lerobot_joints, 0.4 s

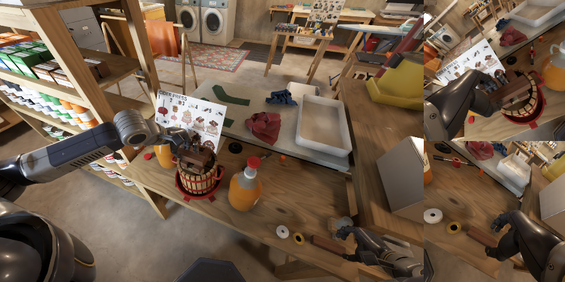R joints 92 -4 -18 112 32 -94 -52, 267 -420 858, -1 14 -99, 97 -22 -4, 44, tips 14 17 124, 24 76 125, 6 76 126, -10 40 66, -21 39 60. L joints 62 80 -88 115 63 -63 42, 467 159 1030, -3 -12 -99, -96 29 0, 24, tips 15 -27 124, 23 -66 126, 6 -66 125, -10 -43 56, -22 -42 51. Torso joints 632. Base. Camera 112 10 1493, 67 8 -74, 12 -99 0
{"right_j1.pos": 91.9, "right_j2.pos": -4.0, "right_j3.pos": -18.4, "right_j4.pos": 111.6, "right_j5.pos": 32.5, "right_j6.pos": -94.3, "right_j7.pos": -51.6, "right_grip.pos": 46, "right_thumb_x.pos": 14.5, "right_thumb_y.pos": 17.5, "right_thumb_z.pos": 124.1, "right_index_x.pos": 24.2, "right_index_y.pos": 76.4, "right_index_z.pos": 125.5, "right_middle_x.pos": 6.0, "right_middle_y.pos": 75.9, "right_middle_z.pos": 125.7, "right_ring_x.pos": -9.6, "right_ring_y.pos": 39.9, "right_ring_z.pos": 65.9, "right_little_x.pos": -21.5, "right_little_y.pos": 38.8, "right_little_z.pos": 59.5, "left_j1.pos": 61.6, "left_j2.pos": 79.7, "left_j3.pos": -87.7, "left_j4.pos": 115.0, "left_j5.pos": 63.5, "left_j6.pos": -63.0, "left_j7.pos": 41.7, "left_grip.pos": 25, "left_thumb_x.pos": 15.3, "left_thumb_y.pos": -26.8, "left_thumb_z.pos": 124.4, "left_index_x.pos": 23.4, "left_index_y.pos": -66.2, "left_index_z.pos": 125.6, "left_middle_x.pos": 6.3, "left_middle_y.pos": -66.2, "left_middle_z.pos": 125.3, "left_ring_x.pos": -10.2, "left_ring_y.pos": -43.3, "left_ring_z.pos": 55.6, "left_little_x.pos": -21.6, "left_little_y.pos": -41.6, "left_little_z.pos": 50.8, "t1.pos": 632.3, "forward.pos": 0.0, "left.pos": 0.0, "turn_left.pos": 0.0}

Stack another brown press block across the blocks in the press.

{"right_j1.pos": 89.2, "right_j2.pos": -3.5, "right_j3.pos": -13.2, "right_j4.pos": 107.4, "right_j5.pos": 32.6, "right_j6.pos": -90.4, "right_j7.pos": -53.6, "right_grip.pos": 46, "right_thumb_x.pos": 14.6, "right_thumb_y.pos": 17.3, "right_thumb_z.pos": 124.1, "right_index_x.pos": 24.2, "right_index_y.pos": 76.4, "right_index_z.pos": 125.5, "right_middle_x.pos": 5.9, "right_middle_y.pos": 75.9, "right_middle_z.pos": 125.7, "right_ring_x.pos": -9.6, "right_ring_y.pos": 40.4, "right_ring_z.pos": 65.9, "right_little_x.pos": -21.3, "right_little_y.pos": 38.8, "right_little_z.pos": 59.5, "left_j1.pos": 61.6, "left_j2.pos": 79.7, "left_j3.pos": -87.7, "left_j4.pos": 115.0, "left_j5.pos": 63.6, "left_j6.pos": -63.0, "left_j7.pos": 41.7, "left_grip.pos": 9, "left_thumb_x.pos": 18.2, "left_thumb_y.pos": -52.7, "left_thumb_z.pos": 115.7, "left_index_x.pos": 21.8, "left_index_y.pos": -52.7, "left_index_z.pos": 121.5, "left_middle_x.pos": 5.9, "left_middle_y.pos": -53.9, "left_middle_z.pos": 120.5, "left_ring_x.pos": -10.4, "left_ring_y.pos": -42.8, "left_ring_z.pos": 55.6, "left_little_x.pos": -20.9, "left_little_y.pos": -41.4, "left_little_z.pos": 51.2, "t1.pos": 632.3, "forward.pos": 0.0, "left.pos": -0.1, "turn_left.pos": 0.0}
